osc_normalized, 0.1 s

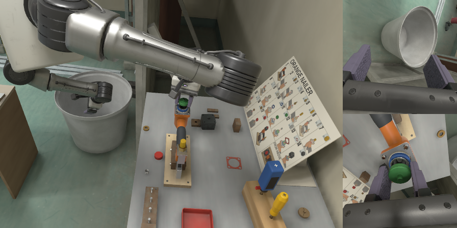R 412 -178 233, 0 0 -100, -70 71 0, 37. L 161 235 -11, -25 65 -72, 38 75 54, 94. Base. Camera -57 -832 891, 40 62 -67, 87 -48 8

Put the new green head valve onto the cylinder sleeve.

[0.000, 0.000, 0.000, 0.000, 0.000, 0.000, 0.44, 0.000, 0.000, 0.000, 0.000, 0.000, 0.000, -1.00, 0.000, 0.000, 0.000]
